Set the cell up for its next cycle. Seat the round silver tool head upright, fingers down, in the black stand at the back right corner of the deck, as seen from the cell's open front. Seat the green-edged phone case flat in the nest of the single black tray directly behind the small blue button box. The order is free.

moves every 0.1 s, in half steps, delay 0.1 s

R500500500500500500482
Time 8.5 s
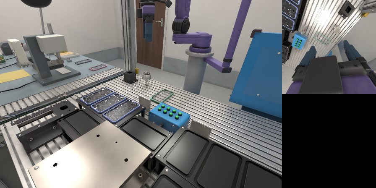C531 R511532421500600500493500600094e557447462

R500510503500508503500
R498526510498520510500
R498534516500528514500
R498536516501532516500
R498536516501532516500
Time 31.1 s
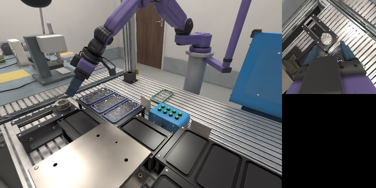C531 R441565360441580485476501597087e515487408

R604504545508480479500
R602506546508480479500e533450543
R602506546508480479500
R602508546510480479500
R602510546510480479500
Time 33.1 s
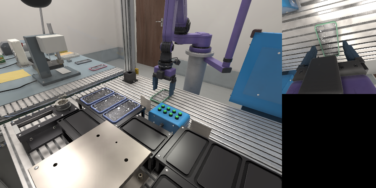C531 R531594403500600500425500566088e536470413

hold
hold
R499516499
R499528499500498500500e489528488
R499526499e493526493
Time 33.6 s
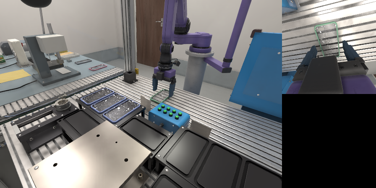C531 R531596403500600500425500566088e536471412

R500518500
R500510500
hold
hold
R500500500500500500460
R500500500500500500460
R500500500500500500460
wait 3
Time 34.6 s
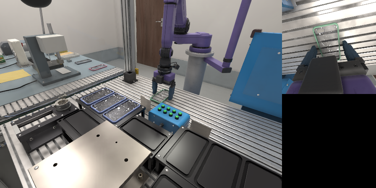C531 R531599403500600500424500565088e535475410

hold
R500500500500500500460
R500500500500500500490
R500500500500500500490
R500500500500500500490
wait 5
R500472497
R497444491500502500500
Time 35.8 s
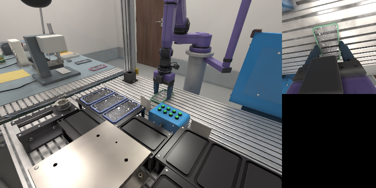C531 R531599403500600500424500565069e535475410

R491430476500512500500
R485428461501522499500
R486442453501530499500
R483460450500534500500
R482472446499536501500
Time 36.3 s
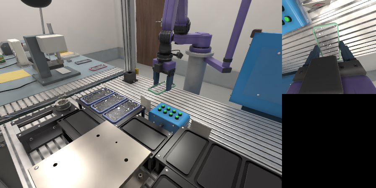C531 R528581393500600500438500578069e540463419

R482478443499536499500
R482484443499536499500
R482488443500536500500
R480490441499536501500
R480492441499536501500
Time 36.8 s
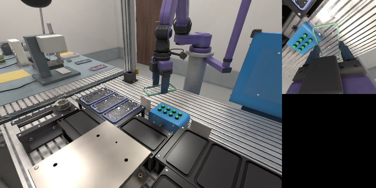C531 R523576378501600500468500595069e540464414

R480496441500536500500
R480496441500536500500
R480498441500536500500
R480500441500536500500
R480500441499536501500
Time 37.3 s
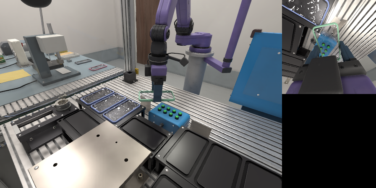C531 R517575361500600500503500600069e538469405

R480500441499536501500
R480500441500536500500
R480500441500536500500
R482500440499536501500
R482500440499536501500
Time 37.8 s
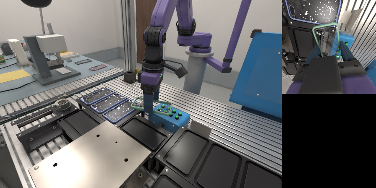C531 R512575345500600500538500593069e537477395

R479502440500536500500
R478504439500534500500
R479508437499526501500
R479512437499516501500
R484518452499508501500
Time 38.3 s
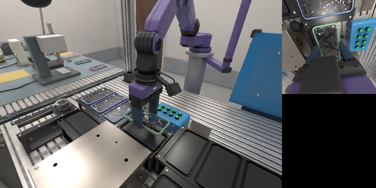C531 R506577328500600500563500577069e535490384

R491518470
R495510486
hold
hold
hold
R500510503500500497500
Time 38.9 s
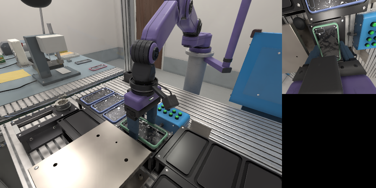C531 R504579322499600500565501576069e535500379

R500520503500502497500
R499520501
R500512500
R500506500
hold
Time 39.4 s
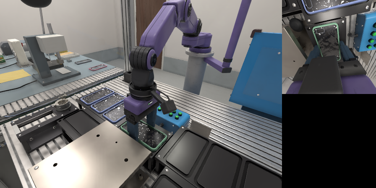C531 R504583323500600500566500575069e534502378

hold
R500502500500500500511
hold
hold
hold
hold
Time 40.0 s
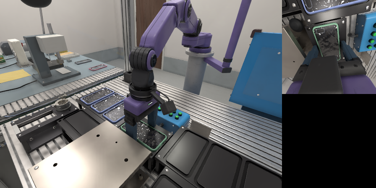C531 R504583323500600500566500575080e534503378

hold
R501484501
R501452501
R508422509
R519408523
R527410535
R533418538e519424546
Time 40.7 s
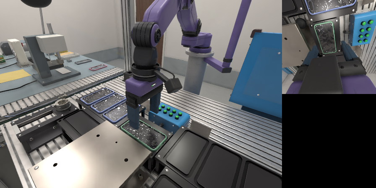C531 R506568325500600500566500575080e536490382

R526442530
R511476514
hold
hold
hold
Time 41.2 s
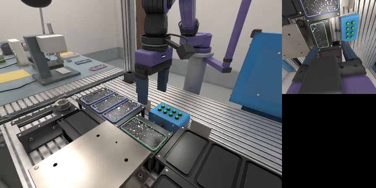C531 R511556331500600500566500575080e539479389

hold
hold
hold
hold
hold
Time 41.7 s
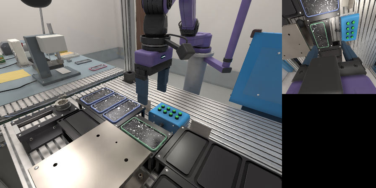C531 R511556331500600500566500575080e539479389

hold
hold
hold
hold
hold
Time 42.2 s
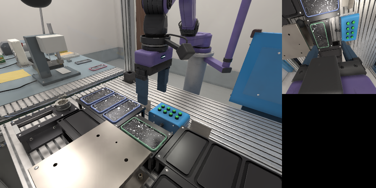C531 R511556331500600500566500575080e539479389

done
